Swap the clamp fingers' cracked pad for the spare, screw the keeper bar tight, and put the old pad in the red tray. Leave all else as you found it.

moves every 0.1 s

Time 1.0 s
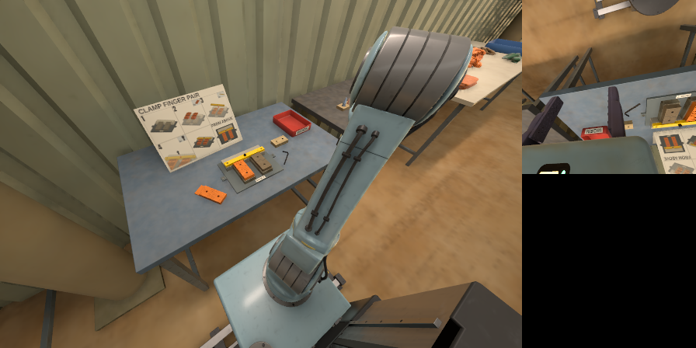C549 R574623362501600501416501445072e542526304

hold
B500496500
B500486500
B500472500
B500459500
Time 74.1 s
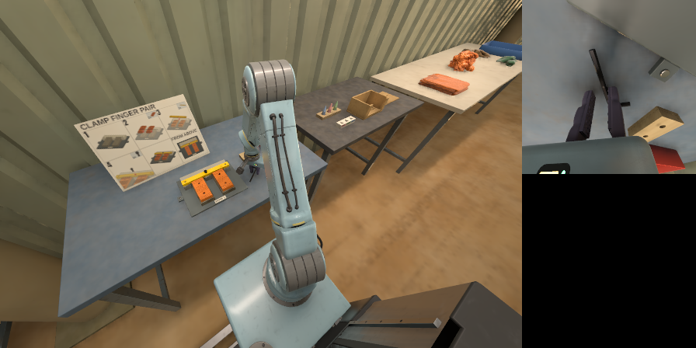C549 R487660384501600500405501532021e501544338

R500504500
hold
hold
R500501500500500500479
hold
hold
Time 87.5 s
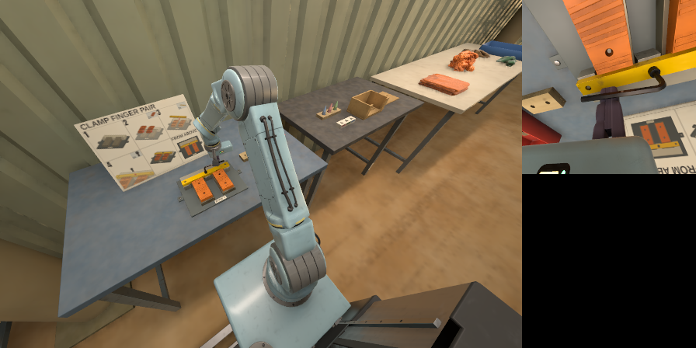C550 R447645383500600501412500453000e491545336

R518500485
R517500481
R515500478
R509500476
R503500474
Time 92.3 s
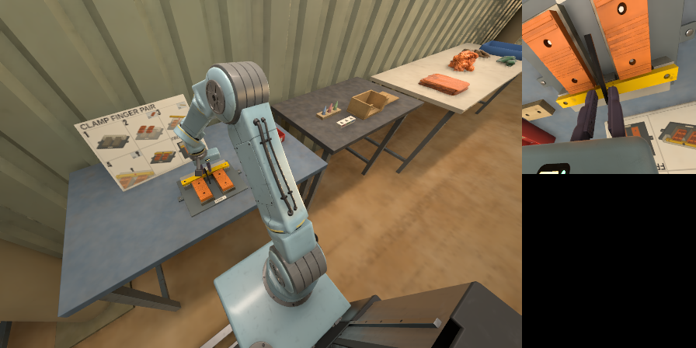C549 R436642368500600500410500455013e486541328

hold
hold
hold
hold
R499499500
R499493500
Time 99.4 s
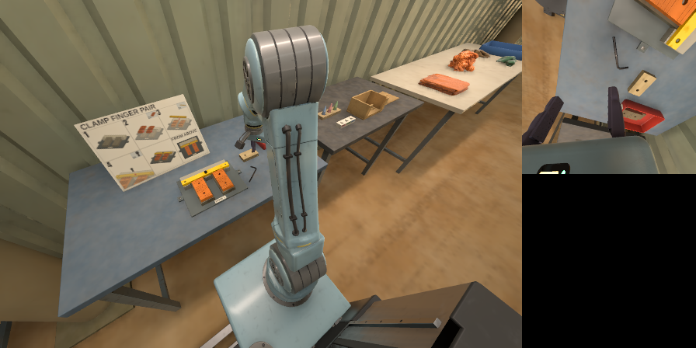C549 R491620377500600500405500532072e505526309

done
